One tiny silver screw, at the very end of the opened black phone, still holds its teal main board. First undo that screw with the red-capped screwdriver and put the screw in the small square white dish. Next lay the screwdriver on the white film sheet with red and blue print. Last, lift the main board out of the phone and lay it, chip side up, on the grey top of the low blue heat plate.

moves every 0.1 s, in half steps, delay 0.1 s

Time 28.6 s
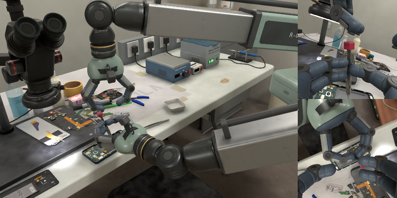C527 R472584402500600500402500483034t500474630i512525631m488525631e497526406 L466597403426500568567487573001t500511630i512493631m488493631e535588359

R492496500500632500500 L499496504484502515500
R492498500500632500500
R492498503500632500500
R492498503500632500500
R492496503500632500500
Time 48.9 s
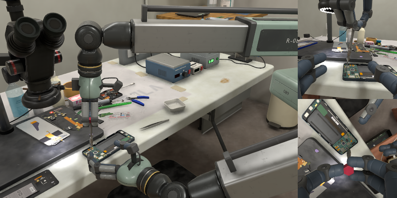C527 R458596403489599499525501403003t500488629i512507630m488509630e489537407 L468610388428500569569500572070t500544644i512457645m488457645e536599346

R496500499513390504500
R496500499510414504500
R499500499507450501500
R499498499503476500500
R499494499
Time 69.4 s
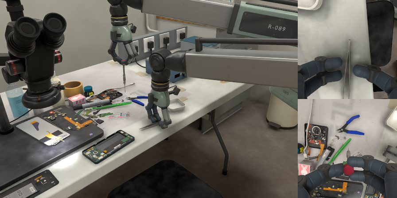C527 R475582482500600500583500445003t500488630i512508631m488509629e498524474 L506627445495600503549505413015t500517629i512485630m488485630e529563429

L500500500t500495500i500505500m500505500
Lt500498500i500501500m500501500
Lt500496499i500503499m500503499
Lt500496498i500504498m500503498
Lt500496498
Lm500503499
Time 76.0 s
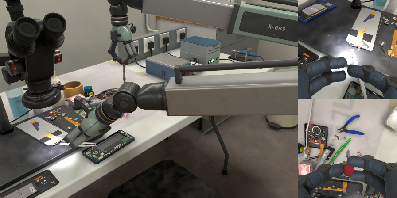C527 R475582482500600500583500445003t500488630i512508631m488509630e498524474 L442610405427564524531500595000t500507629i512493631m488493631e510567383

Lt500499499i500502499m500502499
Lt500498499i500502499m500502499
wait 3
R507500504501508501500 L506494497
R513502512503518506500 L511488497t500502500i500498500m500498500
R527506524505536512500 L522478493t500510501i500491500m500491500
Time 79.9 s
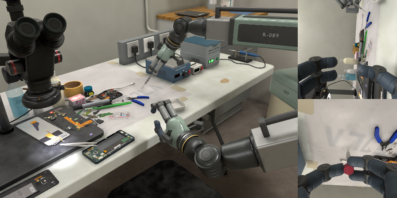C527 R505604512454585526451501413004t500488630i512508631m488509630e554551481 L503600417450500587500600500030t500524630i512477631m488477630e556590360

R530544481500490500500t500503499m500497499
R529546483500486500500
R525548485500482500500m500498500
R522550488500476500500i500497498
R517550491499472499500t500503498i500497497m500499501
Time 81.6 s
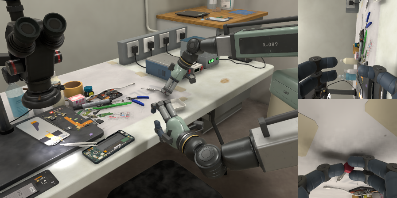C527 R515624506448585511480500402005t500487630i512509632m488509630e565567484 L503600417450500587500600500030t500524630i512477631m488477630e556590360

Rt500498500
Rm500502500
hold
Rt500499500i500502500m500503500
hold
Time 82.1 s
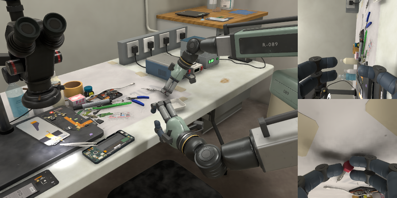C527 R515624506448585511480500402009t500485630i512512632m488511630e565567484 L503600417450500587500600500030t500524630i512477631m488477630e556590360

Rt500499500
hold
Rt500496500i500506499m500504500
Ri500505499m500504500
Rt500497500
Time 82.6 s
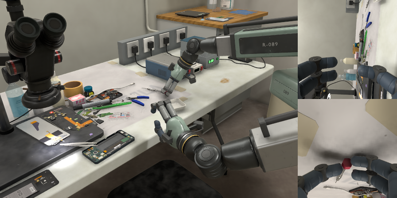C527 R515624506448585511480500402013t500484629i512514632m488514630e565567484 L503600417450500587500600500030t500524630i512477631m488477630e556590360

hold
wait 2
Rm500501501
hold
R501494499m500501500
R501488499
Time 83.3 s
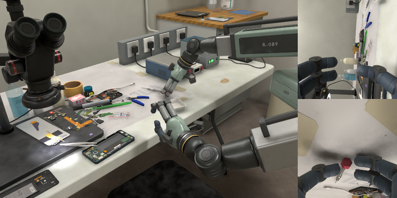C527 R515624506448585511480500402020t500480629i512518631m488518631e565567484 L503600417450500587500600500030t500524630i512477631m488477630e556590360

R501474499
R500458500
R496446496
R488440489500498497500
R469446472500498494500t500502499i500499499m500499500
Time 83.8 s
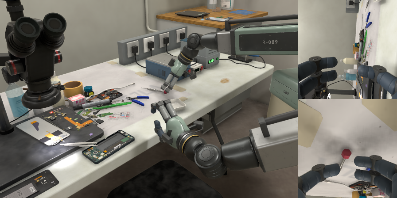C527 R515618506448585511480500402021t500480629i512518631m488518630e565562483 L503600417450500587500600500030t500524630i512477631m488477630e556590360

R442460451499496489500t500504498i500497498m500498499
R417474431498496485500t500501500i500499500m500499500
R404482421496494480500t500502499i500498499m500498499
R401484419496494480500t500499501i500501501m500500501
R402484417496494480500
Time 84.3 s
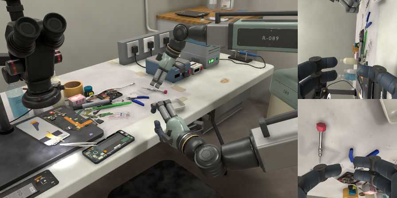C527 R502610495456589508483501401017t500483629i512516630m488517630e550554477 L503600417450500587500600500030t500524630i512477631m488477630e556590360

R402484417495496482500
R401484416495496482500
R399486417493494481500
R401484419495494479500
R405486417495494482500
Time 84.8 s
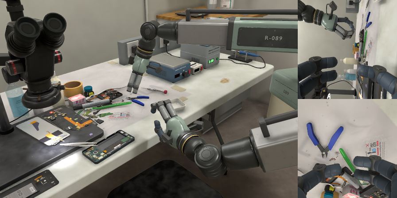C527 R480607477470595504487500401018t500482629i512517630m488517631e522549466 L503600417450500587500600500030t500524630i512477631m488477630e556590360

R412488415496494483500
R423492412496496486500
R437496408497496489500
R452500403
R466504400
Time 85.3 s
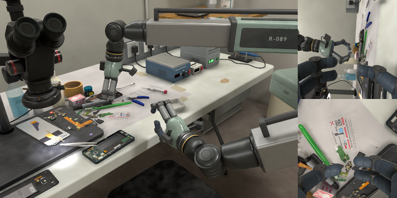C527 R462606458483598500490498400018t500482629i512517630m488517631e497546453 L503600417450500587500600500030t500524630i512477631m488477630e556590360

R473506398
R478508396
R480508396
R480510396
R480510396
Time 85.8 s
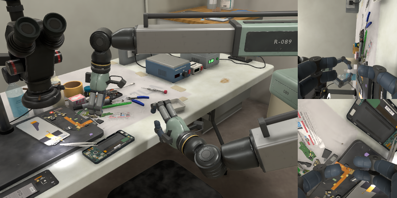C527 R455608433483599499491498400018t500482629i512517630m488517631e490547430 L503600417450500587500600500030t500524630i512477631m488477630e556590360

R480510396
R482512406
R486516423
R492520447
R496520472
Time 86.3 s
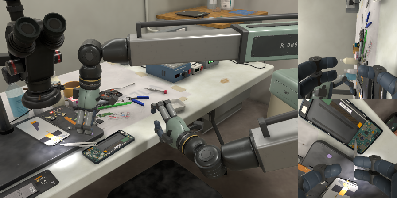C527 R451611413483599499491498400018t500482629i512517630m488517631e486550414 L503600417450500587500600500030t500524630i512477631m488477630e556590360

R498516490
hold
hold
hold
hold
hold
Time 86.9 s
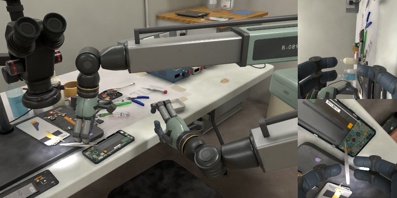C527 R450614410483599499491498400018t500482629i512517630m488517631e486552413 L503600417450500587500600500030t500524630i512477631m488477630e556590360

hold
R501498501
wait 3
R500504500i500499500
R501508499
R501516499
R504520498500502497500
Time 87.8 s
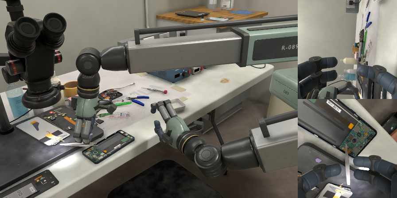C527 R450615410483599499491498400018t500482629i512517630m488517631e486553413 L503600417450500587500600500030t500524630i512477631m488477630e556590360

R504522498
R501522499
R501520499
R500518500
R500516500
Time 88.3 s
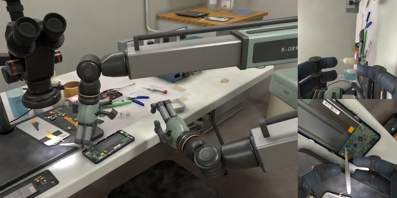C527 R451620410485599499490498401018t500482629i512516630m488517631e485557413 L503600417450500587500600500030t500524630i512477631m488477630e556590360

R500514500
R500510500
R501506499
hold
hold
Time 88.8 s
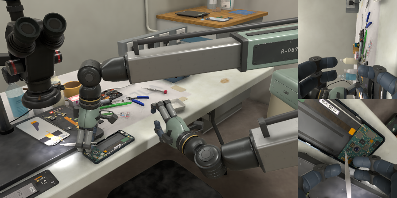C527 R451623410485599499490498401018t500482629i512516630m488517631e485560413 L503600417450500587500600500030t500524630i512477631m488477630e556590360

R500498500t500505500i500495500m500495500
hold
Ri500495500m500495500
Rt500503500i500495500m500495500
Rt500503500i500495500m500495500
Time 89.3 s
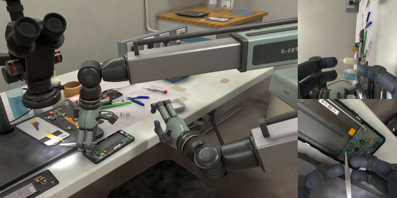C527 R451623410485599499490498401007t500487629i512511630m488512631e485560413 L503600417450500587500600500030t500524630i512477631m488477630e556590360

Rt500503500i500495500m500495500
Rt500504500i500495500m500495500
Rt500499500i500499500m500499500
Rt500501498i500499499m500498498
Rt500502497i500499498
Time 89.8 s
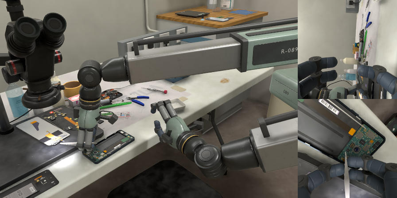C527 R451623410485599499490498401002t500488630i512507631m488508632e485560413 L503600417450500587500600500030t500524630i512477631m488477630e556590360

hold
Rt500504499i500498499m500497499
Rt500503499
hold
hold
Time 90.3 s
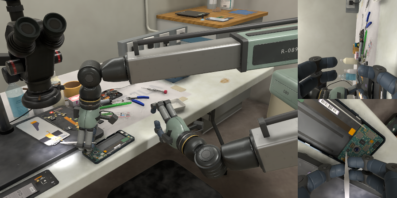C527 R451623410485599499490498401001t500489629i512507630m488507631e485560413 L503600417450500587500600500030t500524630i512477631m488477630e556590360

R500494500
R500490500
R500484500
R501478499
R501470499
R503466500500502500500
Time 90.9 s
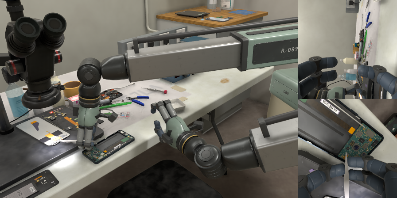C527 R451621410484599499490498401000t500490629i512507630m488507631e485558413 L503600417450500587500600500030t500524630i512477631m488477630e556590360

R506466503497510500500
R509468508496522499500
R516472515494544497500
R525476520491564495500
R531482525490578493500
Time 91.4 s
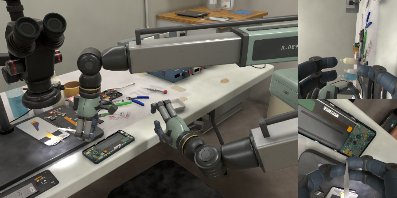C527 R452614411485599499478496403000t500490629i512506630m488507631e487553414 L503600417450500587500600500030t500524630i512477631m488477630e556590360

R534484528490584493500
R535484526490588493500
R535484526491588495500
R534484528491590495500
R536484529493588493500
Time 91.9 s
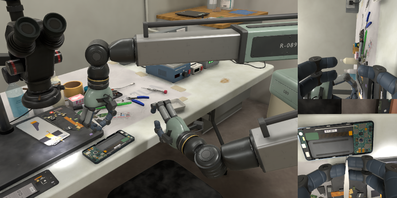C527 R460611417489599499424491435000t500490629i512506630m488507631e492549419 L503600417450500587500600500030t500524630i512477631m488477630e556590360

R536484529493590493500
R534484528493588493500
R534484528494590495500
R534484528495590493500
R534484528497590494500
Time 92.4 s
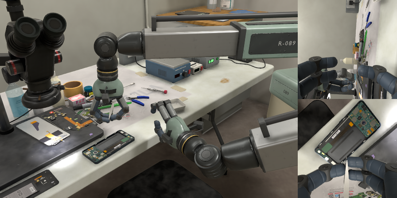C527 R467608424493600500400493499000t500490629i512506630m488507631e497547424 L503600417450500587500600500030t500524630i512477631m488477630e556590360

R534484528497588494500
R534484528497588494500
R534484528497588494500
R532484524500580494500
R528486520501568496500
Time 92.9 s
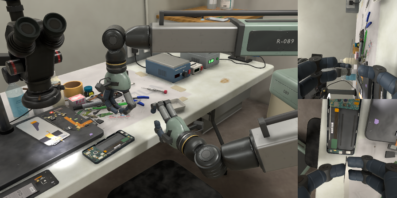C527 R475604430498600500422498562000t500490629i512506630m488507631e502544430 L503600417450500587500600500030t500524630i512477631m488477630e556590360

R521490516501550496500
R513494512500534497500
hold
R501496501500508500500
hold
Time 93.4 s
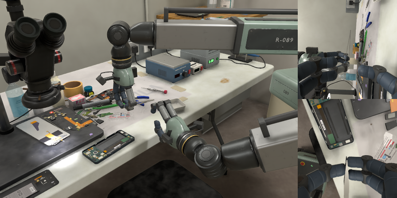C527 R479603434500600500450500586000t500490629i512506630m488507631e504542432 L503600417450500587500600500030t500524630i512477631m488477630e556590360

R501498499
hold
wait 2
L499498504t500497500i500501500m500501500
Rt500502500i500498500m500497498 L495498512t500496499i500502500m500502500
L491498525499502501500t500498500i500501500m500501500
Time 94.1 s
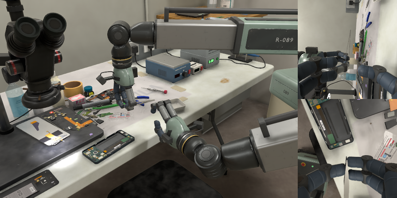C527 R480603434500600501451500587000t500490629i512506630m488507631e505542432 L503600417450500587500600500030t500524630i512477631m488477630e556590360

L485500535499504501500t500497499i500502499m500501499
L480500549497506503500m500501499
L476502556499506504500
L476502562499508504500t500500501i500502501m500502501
L475500561499508504500t500501500i500501500m500501500
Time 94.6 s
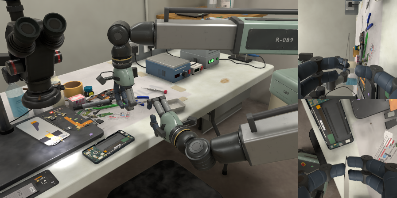C527 R480603434500600501451500587000t500490629i512506631m488506631e505542432 L499600425453500588498600499024t500520629i512479630m488479629e551590366

L479498554t500499500i500501500m500501500
L481498542499502501500t500501500
L486500533t500498500i500502500m500501500
L487498529t500500501i500500501m500500501
L489498525t500498499i500501500m500501500
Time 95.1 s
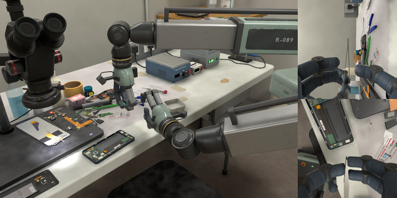C527 R480603434500600501451500587000t500490629i512506631m488506631e505542432 L495601437456500590496600498023t500520629i512481630m488480630e544591375

L490498520t500501501i500500501m500500501
Ri500497498 L494498513t500501500
L496498507
L499498504
hold
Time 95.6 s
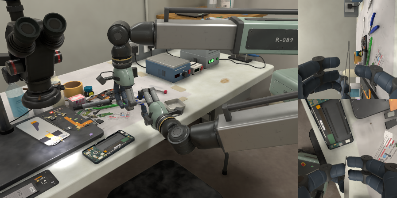C527 R480603434500600501451500587000t500490629i512506630m488506631e505542432 L493601441456500590497600498022t500520629i512481631m488480631e542591379

Lt500495500i500506500m500505500
hold
Lm500505500
Lt500497500i500506499m500505499
Lt500497500i500506500m500505500
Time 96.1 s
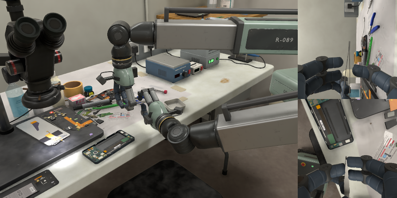C527 R480603434500600501451500587000t500490629i512505630m488506631e504542432 L492601441456500590497600498013t500516629i512486631m488485631e542592379

Lm500505500
Lt500497500i500505500m500505500
Lt500496500i500505500m500505500
Lt500501500i500502500m500501500
Lt500499498i500501498m500501498
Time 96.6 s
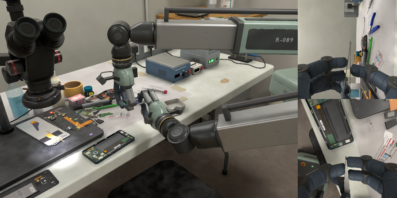C527 R480603434500600501451500587000t500490629i512505630m488506631e504542432 L492601441456500590497600498004t500513630i512493631m488491631e542592379

Lt500498498i500502498m500502498
Lt500496498i500503498
hold
hold
Lm500503499
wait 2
Rt500501499i500499499m500499499
Rt500500499i500499500m500499500
Rt500498500i500502500m500502500
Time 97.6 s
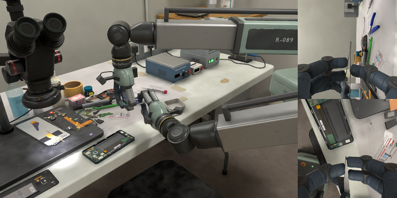C527 R480603434500600501451500587000t500490629i512505630m488506631e505542432 L492601441456500590497600498003t500512629i512493631m488491630e542592379

Rt500496500i500504500m500504500
hold
hold
Rt500501500i500503500m500503500
Rt500501500m500502500
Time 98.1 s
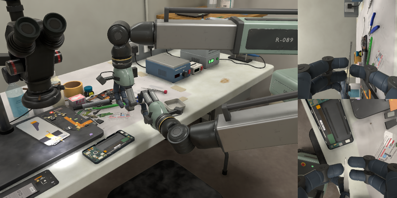C527 R480603434500600501451500587007t500486629i512509630m488511631e504542432 L492601441456500590497600498002t500512629i512494630m488492630e542592379

Rt500494500i500510501m500508500
hold
hold
Ri500503500m500503500
hold
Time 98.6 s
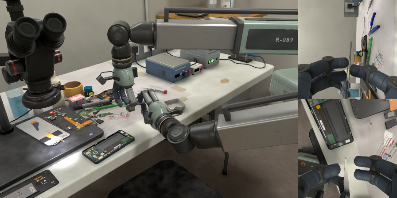C527 R480603434500600501451500587022t500480629i512519631m488519631e504542432 L492601441456500590497600498002t500512629i512494630m488492630e542592379

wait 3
R497494497
R491492495
R484484491
R478480486
R471472482
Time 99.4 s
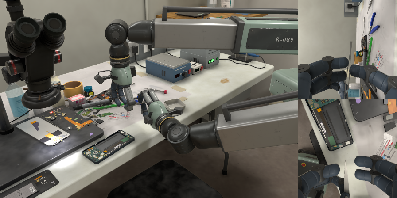C527 R478601433500600501451500587022t500480629i512519631m488519631e503541432 L492601441456500590497600498002t500512629i512494630m488492630e542592379

R465468485500496500500
R458466511500480500500 L503500500496500499500
R455464541500462500500 L504502501488500495500
R456462570500446500500 L509504502478500488500
R459462584500438500500 L511506502469500483500
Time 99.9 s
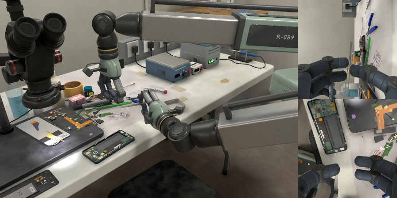C527 R469594435500600501439500579022t500480629i512519631m488519631e495536432 L493601442456505590498600494002t500512629i512494630m488492630e542590379

R474466589500428500500 L516508503459498477500
R493472588500420500500 L517512505453498474500
R526482585500410500500 L519512506448498472500
R557492581500400500500 L517514505448498472500
R585502576500392500500 L519514506445496472500
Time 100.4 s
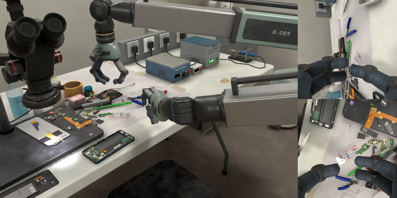C527 R467589455500600500405500531022t500480629i512519631m488519631e490530449 L496605443460541582516591462002t500512629i512494630m488492630e544576383

R600506574500386500500 L517516505445496472500
R609508574500384500500 L519516506445494472500
R611508573501384499500 L517516505445494472500
R611508573501384499500 L516516506446494473500
R610508572501382499500 L516516506446496473500
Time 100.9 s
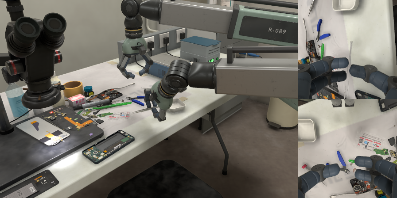C527 R490590471500600500415500447022t500480629i512519631m488519631e511532463 L501610444471578556535563431002t500512629i512494630m488492630e542561397

R610508572501382499500 L516518506445496472500
R608508571501384499500 L516516509445494472500
R600508566501394499500 L516518509448494474500
R588508558501406499500 L515520508452496476500
R564504542501428499500 L512528505462496482500
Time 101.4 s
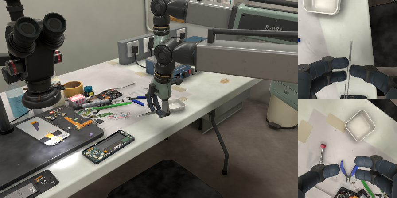C527 R513593487500600500484500401022t500480629i512519631m488519631e534534475 L505615445488598518547522414002t500512629i512494630m488492630e534554418

R543502528501452499500 L507536504474498487500
R521500513500474500500 L504542501
R509498505 L503542500
L501534499
L501524499500500500500
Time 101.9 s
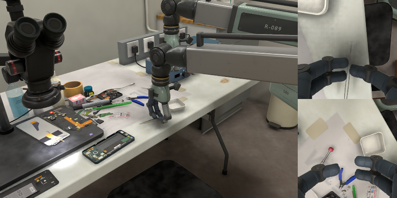C527 R521593493500600500514500401022t500480629i512519631m488519631e542535480 L506623445495600503549505413002t500512629i512494630m488492630e530559429

L500516497
L500510497
hold
hold
L500498500
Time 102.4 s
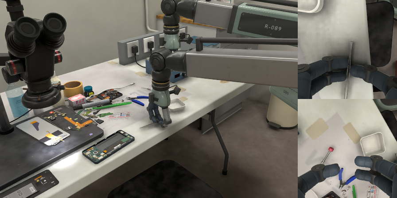C527 R520593493500600500513500401022t500480629i512519631m488519631e542535480 L506627445495600503549505413002t500512629i512494630m488492630e530563429

R501498499
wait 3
R500498497
hold
hold
L500500497m500501500
Lt500499500i500501500
hold
L501500499
hold
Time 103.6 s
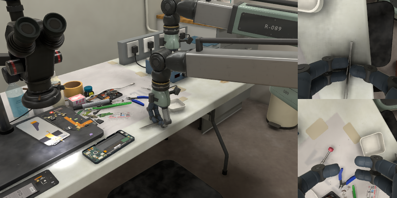C527 R521593492500600500513500401022t500480629i512519631m488519631e542535480 L506627445495600503549505413002t500512629i512494631m488492631e530563429

Lm500501500
Lt500499500i500501500m500501500
R500498497 L500498500t500501500i500499500m500499500
Lt500504500i500496500m500497500
Lt500506500i500494500m500494499
